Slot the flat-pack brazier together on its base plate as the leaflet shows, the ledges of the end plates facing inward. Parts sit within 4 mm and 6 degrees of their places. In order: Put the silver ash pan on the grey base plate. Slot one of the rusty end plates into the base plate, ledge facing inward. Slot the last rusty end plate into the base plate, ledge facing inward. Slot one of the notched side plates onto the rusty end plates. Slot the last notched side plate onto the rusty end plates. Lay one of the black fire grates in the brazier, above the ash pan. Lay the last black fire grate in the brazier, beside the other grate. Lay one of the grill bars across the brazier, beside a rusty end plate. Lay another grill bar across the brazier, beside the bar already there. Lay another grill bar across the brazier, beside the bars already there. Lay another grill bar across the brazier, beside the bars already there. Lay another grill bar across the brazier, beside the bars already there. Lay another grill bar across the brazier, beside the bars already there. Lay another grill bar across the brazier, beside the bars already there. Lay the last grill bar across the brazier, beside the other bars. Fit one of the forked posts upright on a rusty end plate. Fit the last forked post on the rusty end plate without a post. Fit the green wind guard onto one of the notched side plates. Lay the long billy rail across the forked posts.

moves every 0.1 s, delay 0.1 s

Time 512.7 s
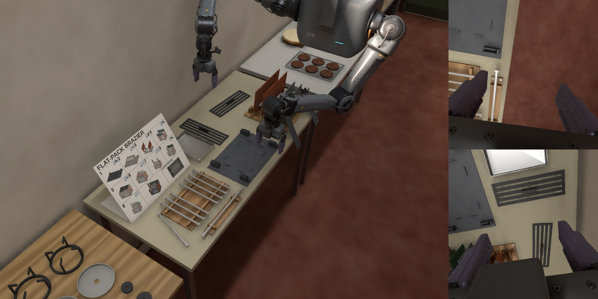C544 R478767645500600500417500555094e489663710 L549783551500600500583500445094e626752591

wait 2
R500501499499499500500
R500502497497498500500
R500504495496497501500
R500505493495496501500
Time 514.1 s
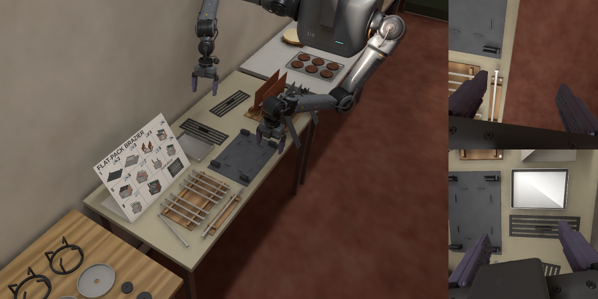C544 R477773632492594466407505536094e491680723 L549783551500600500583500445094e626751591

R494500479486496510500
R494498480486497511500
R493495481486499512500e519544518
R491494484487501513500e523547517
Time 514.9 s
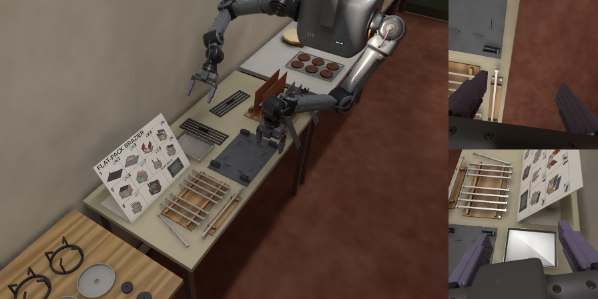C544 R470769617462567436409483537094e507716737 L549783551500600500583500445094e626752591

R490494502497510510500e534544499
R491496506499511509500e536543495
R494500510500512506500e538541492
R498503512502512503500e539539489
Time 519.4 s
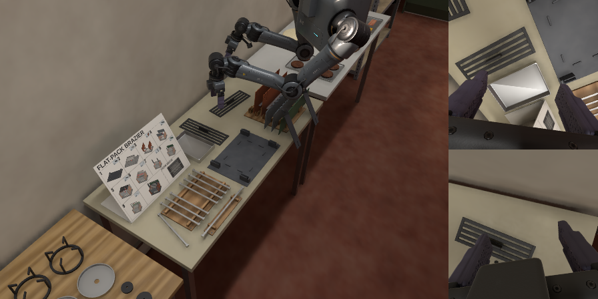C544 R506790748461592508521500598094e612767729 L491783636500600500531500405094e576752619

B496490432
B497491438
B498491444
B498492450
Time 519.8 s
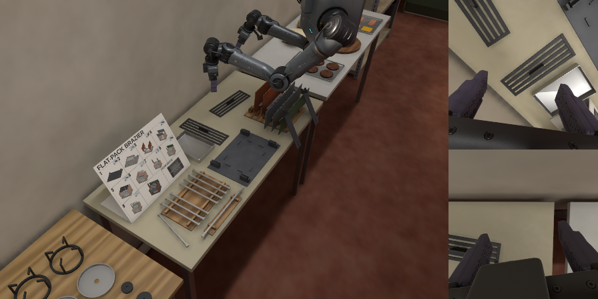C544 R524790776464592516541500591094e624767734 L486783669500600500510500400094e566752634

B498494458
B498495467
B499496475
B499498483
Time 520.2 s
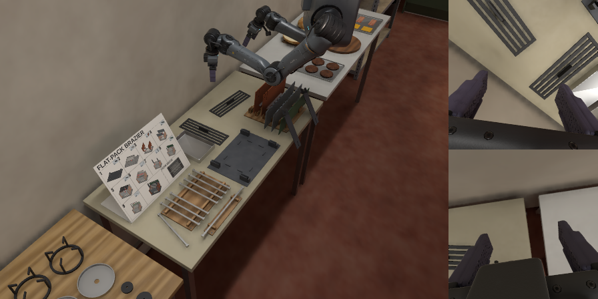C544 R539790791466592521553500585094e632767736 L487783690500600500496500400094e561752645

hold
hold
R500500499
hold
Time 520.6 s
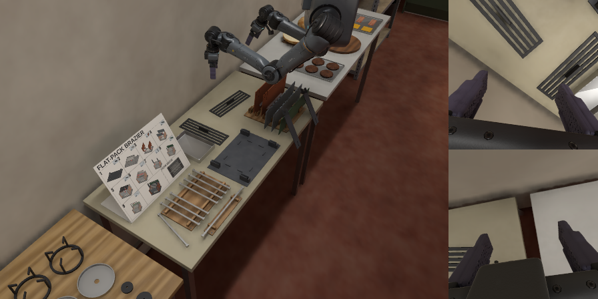C544 R542790793467592522556500583094e634767737 L487783694500600500493500400094e560752647

hold
hold
L491507493500501501460
L482514485501503502460
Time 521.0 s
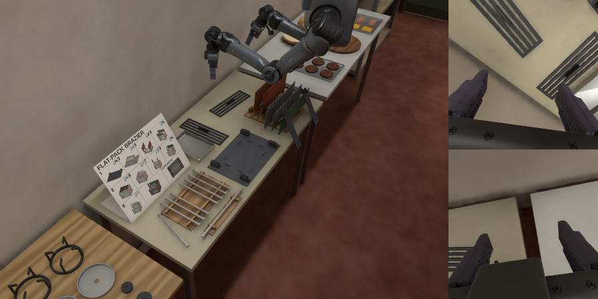C544 R542790793467592522555500583094e634767737 L487783694500600500494500400094e560752647

L474519477502505503460
L469523473503507504500
L467525472503509505500
L468525472502509506460
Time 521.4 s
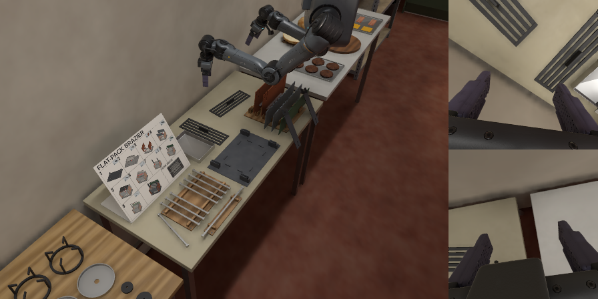C544 R542790793467592522555500583094e634767737 L476792685496600503486503401080e559751645

L471526469502509506460
L475527466502509506471
L482528463502509507500
L489528461502509507500
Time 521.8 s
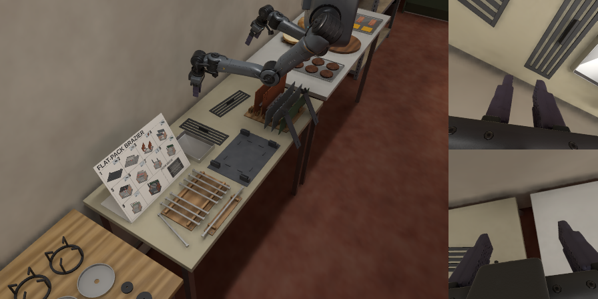C544 R542790793467592522555500583094e634767737 L463803671489599508472504404022e556751641

L496528460502508506500
L502527460502508506500
L508526460501509507500
L512526460501509507500
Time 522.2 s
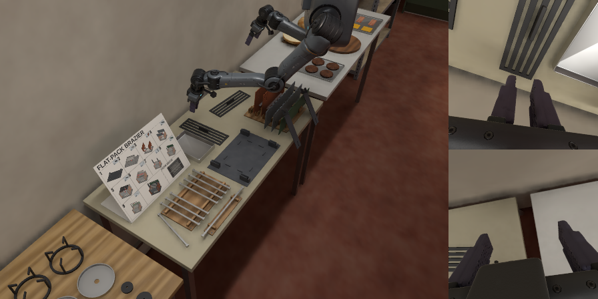C544 R542790793467592522555500583094e634767737 L461816654481597513459504409022e561755634

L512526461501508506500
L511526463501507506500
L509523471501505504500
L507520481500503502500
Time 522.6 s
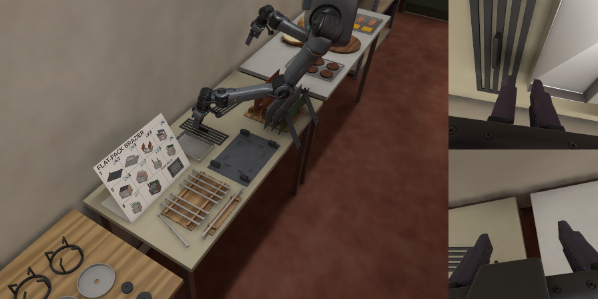C544 R542790793467592522555500583094e634767737 L466828636473595517447501415022e569761628

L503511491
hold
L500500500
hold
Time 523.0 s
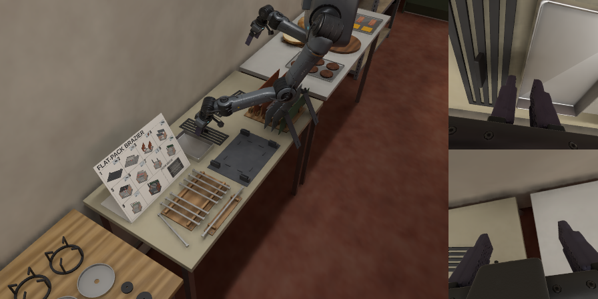C544 R542790793467592522555500583094e634767737 L468833631472594518445500417022e571762625

hold
L491497511
L481494522
L478498525500501501500
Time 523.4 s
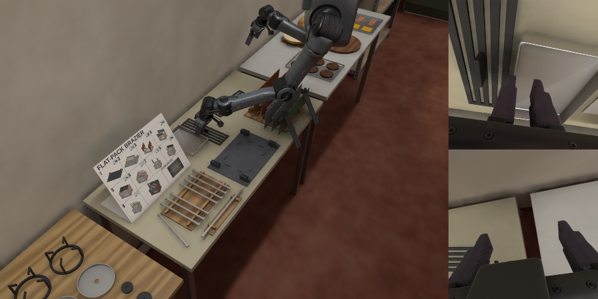C544 R542790793467592522555500583094e634767737 L466833633472594518445500416022e569761626

L483504519
L492504510
hold
hold
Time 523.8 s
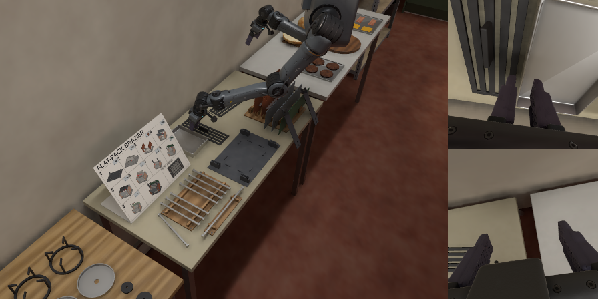C544 R542790793467592522555500583094e634767737 L459833641472594518444499417022e561757627

hold
L500512501
L499524501501500499500
L499526500
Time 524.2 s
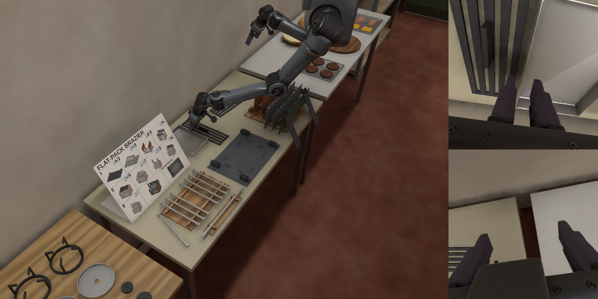C544 R542790793467592522555500583094e634767737 L459835641471594518444499417022e561756627

L499520500
L500512500
hold
hold
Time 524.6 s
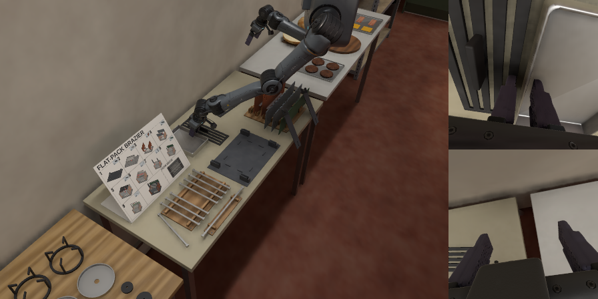C544 R542790793467592522555500583094e634767737 L459844641472594519444501417022e554752626

hold
L501500500500500500478
hold
hold
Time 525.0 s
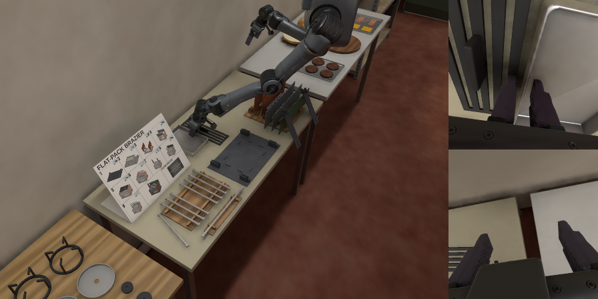C544 R542790793467592522555500583094e634767737 L459844641472594519445501417022e555752626

hold
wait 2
L500500500500500500500
hold
hold
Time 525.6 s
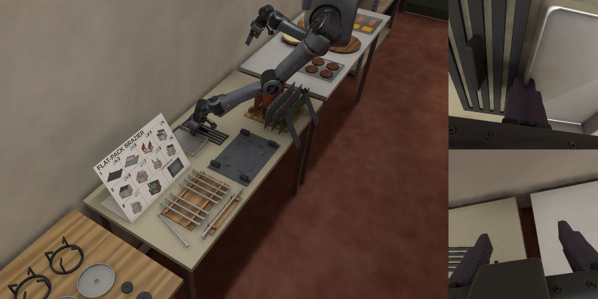C544 R542790793467592522555500583094e634767737 L459844641472594519445500417002e555752626

L502487499
L507474496
L520469489
L534470482
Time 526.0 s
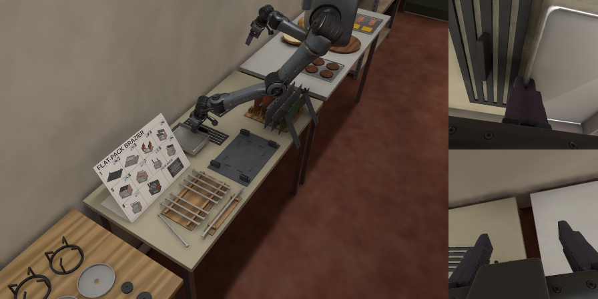C544 R542790793467592522555500583094e634767737 L461837640473594519445501417002e560756627

L543476478
L544483476500498500500
L538489478499489498500
L532493480499479496500
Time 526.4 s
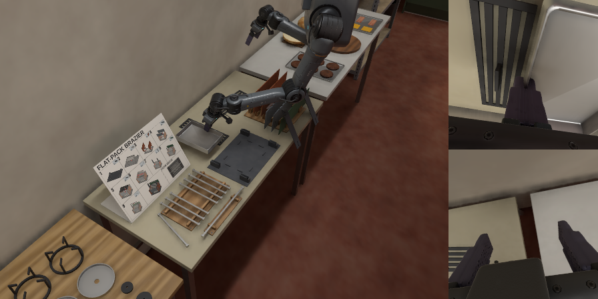C544 R542790793467592522555500583094e634767737 L480827630472594518448501415002e582766629

L526496484499473496500
L522497485498470496500
L521498486498468496500
L521498486498468498500
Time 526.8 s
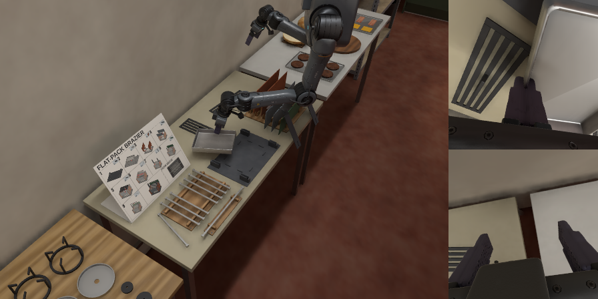C544 R542790793467592522555500583094e634767737 L492826623474597505489502401002e595769627

L522499486498469499500
L522500485497469500500
L521502485497469501500
L521504486497469502500
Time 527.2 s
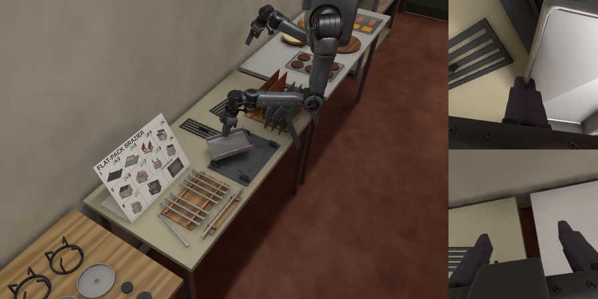C544 R542790793467592522555500583094e634767737 L502826617477597490538499408002e604769617

L521507487497469503500
L519511487496470504500
L513514490496476503500e495498488
L507514494497483503500e493500499
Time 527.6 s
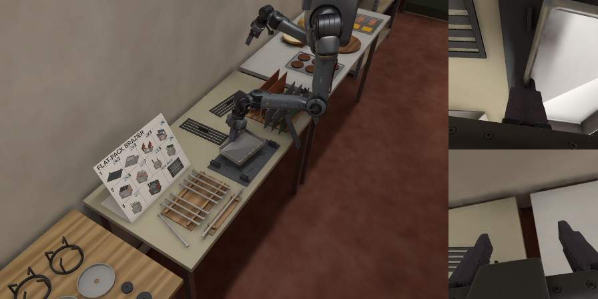C544 R542790793467592522555500583094e634767737 L511830611480595475576500435002e607768606

L502508498498491501500e495500500
L501502499499497500500e496499497
Le498499497
L500500500
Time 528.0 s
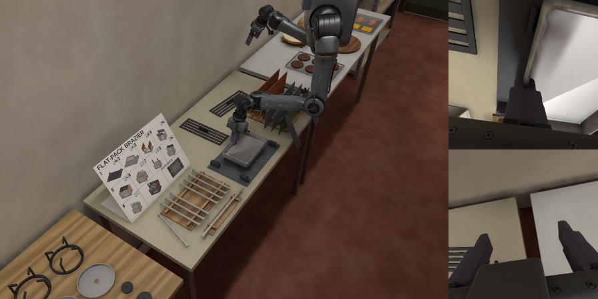C544 R542790793467592522555500583094e634767737 L512833610480594472584501445002e605768606

hold
L500503500499500498500
L500506500
L500507500500501499500
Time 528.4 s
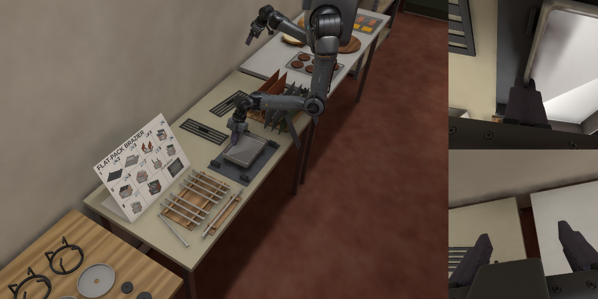C544 R542790793467592522555500583094e634767737 L512835610482594471584500445002e605768606

L500507500500501499500
L501507499
L500507500
L500508500
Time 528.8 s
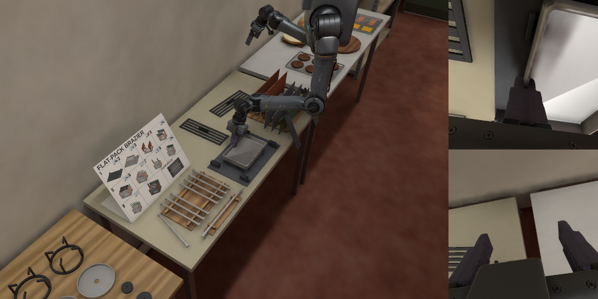C544 R542790793467592522555500583094e634767737 L512838610482594472583500445002e605768609

L500508500
L500508499499500499500
L500508500
L500505500
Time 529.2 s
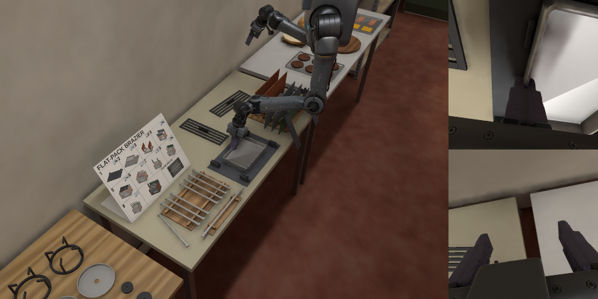C544 R542790793467592522555500583094e634767737 L512842610482594471583499444002e605769612

hold
hold
L500501499500500500519
hold
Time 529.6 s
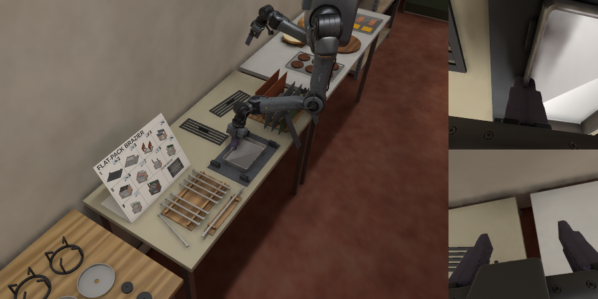C544 R542790793467592522555500583094e634767737 L512843610482594472583499444003e605769613

hold
hold
hold
hold
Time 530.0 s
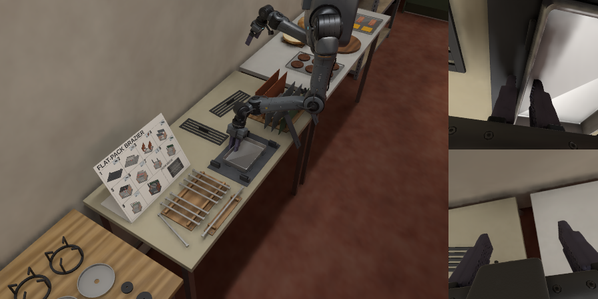C544 R542790793467592522555500583094e634767737 L512843610482594472583499444022e605769613

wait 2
R500498500 L500499500
R500493500e500493500 L500493500e500493499
R500486500e500485500 L500485500e500485500
R500479500e500480500 L500479500e500480499
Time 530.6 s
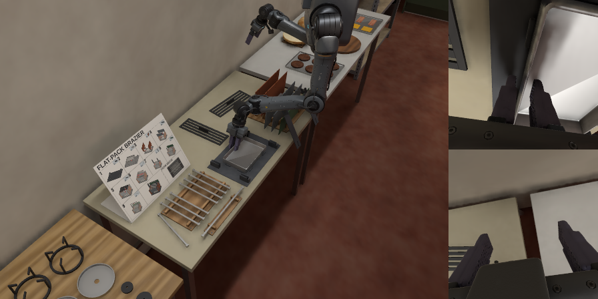C544 R542787793467592522555500583094e634766737 L512841610482594472583499444022e605768612

R500475500e499480502 L500475500e501479497
R500476500e499480502 L501476500e501479498
R500479500e500480501 L500480500e500480500
R500481500e500480500 L500482501e500480501
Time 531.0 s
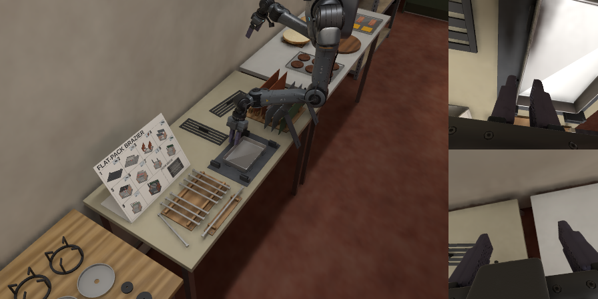C544 R542777793467592522555500583094e634757738 L512830610482594472583499444022e605759611

R500480500e500480500 L500480500e500480500
R500480500e500480500 L500479500e500480500
R500481500e500480500 L500481500e500480501
R500480500e500480500 L500481500e500480500
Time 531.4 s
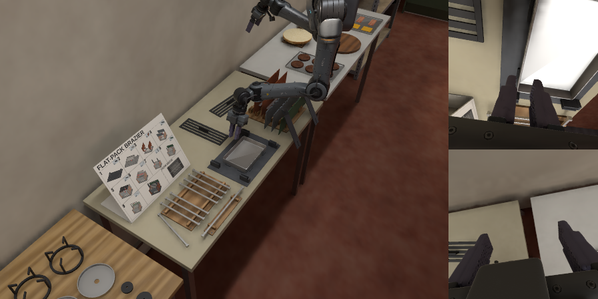C544 R542768793467592522555500583094e634748738 L512821610482594472583499444022e605750611

R500482500e500480499 L500482500e500480501
R500488500e501480497 L500487500e500481504
R500495500e501489497
hold
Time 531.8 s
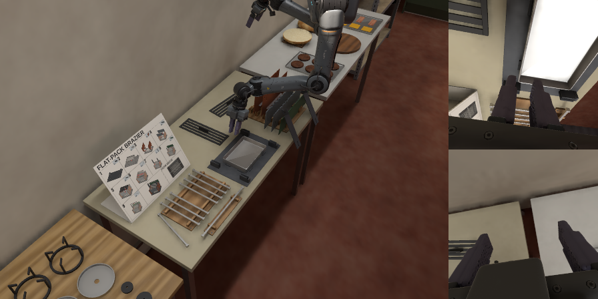C544 R542761793467592522555500583094e634739737 L512815610482594472583499444022e605741612

R500500500
hold
hold
L511496506500505498500
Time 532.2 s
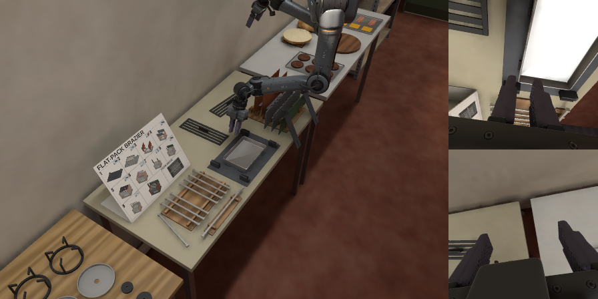C544 R542762793467592522555500583094e634738737 L512815610482594472583499444022e605740613

L523492513499512496500
L532491518498522493500
L535490521498531490500
L536489521498536488500
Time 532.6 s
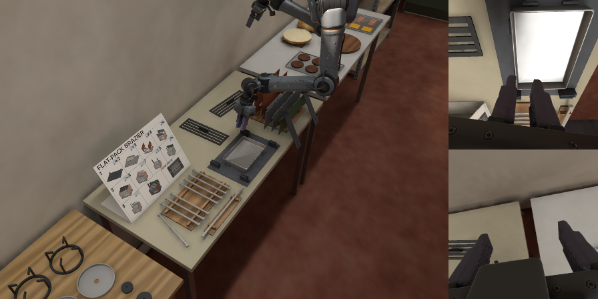C544 R542761793467592522555500583094e634738737 L523812616483595474566492425022e612739606

L536489521498537489500
L535490522498537490500
L535490523498537490500
L533489525499537490500
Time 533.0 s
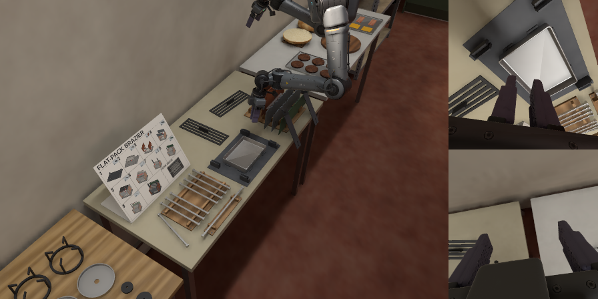C544 R542762793467592522555500583094e634738737 L539807626485597480513481403022e620735594

L531488527499536491500
L529488530499537492500
L526488532499537492500
L523488535500537492500
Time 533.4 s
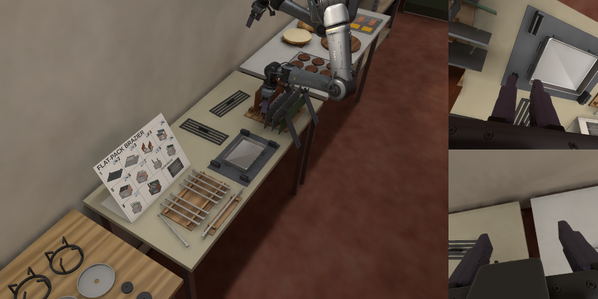C544 R542762793467592522555500583094e634738737 L553801638488598485455481413022e622731585

L521488536501537493500
L518489538501537494500
L515489539501537494500
L512488541501538495500
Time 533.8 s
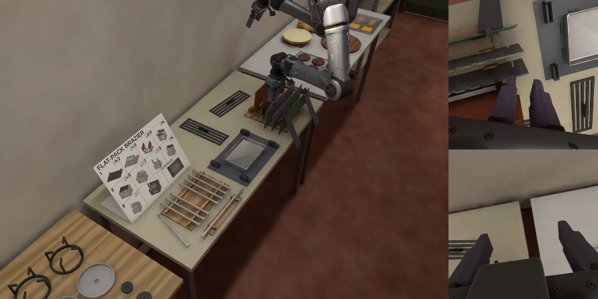C544 R542762793467592522555500583094e634738737 L562796655491599491413488453022e620731586

L511489541501538495500
L508490541501537496500
L509491543502537496500
L508492543502537497500
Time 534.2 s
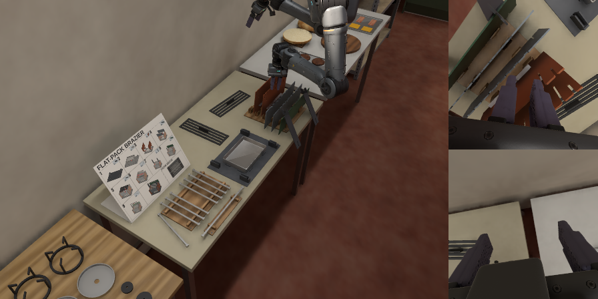C544 R542761793467592522555500583094e634738737 L567791673494600497401495509022e618736597

L508495541502535498500
L506501534502526499500
L505506525502515499500
L503505513501506499500
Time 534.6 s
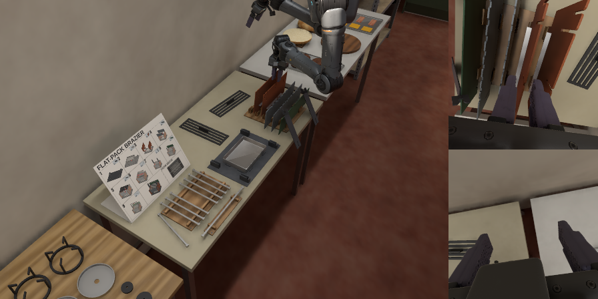C544 R542761793467592522555500583094e634738737 L570790690497600501415496552022e616740610

L501502504
L499500500500500500500
hold
L500502500
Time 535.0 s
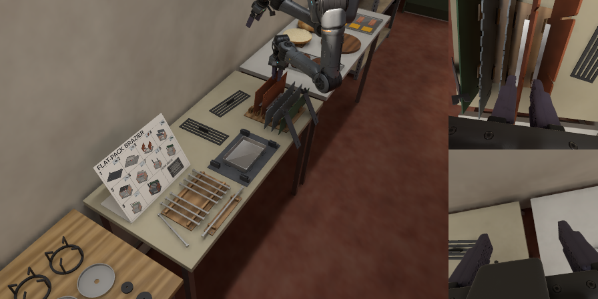C544 R542761793467592522555500583094e634738737 L570791692497600502417497555022e615740613

L500511500
L499521500
L498526500
L499528501
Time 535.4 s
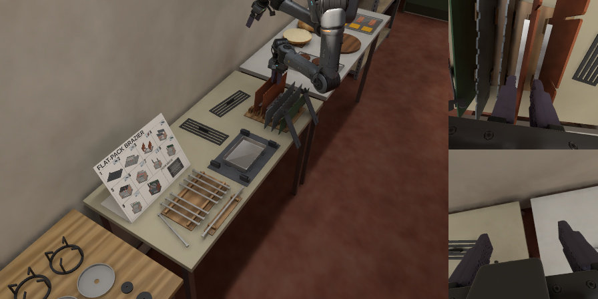C544 R542761793467592522555500583094e634738737 L570798692497600502417497555022e613740612

L499529501
L499528500
L500523500
L500518500
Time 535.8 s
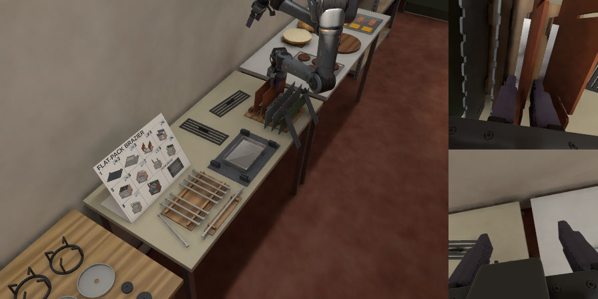C544 R542761793467592522555500583094e634738737 L570811693497600502417497555022e608740611

L499510500
L499503500
hold
hold
L501500500500500501478
